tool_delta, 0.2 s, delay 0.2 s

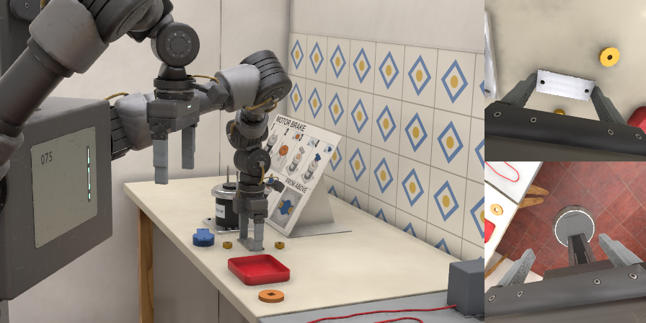R -108 285 1281, 0 100 0, -29 0 -96, 110. L 29 608 1906, 0 100 0, 35 0 -94, 91. Camera 621, 0 21 98, 100 -1 0

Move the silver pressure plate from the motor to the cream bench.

R500500500 L500500500500500500519
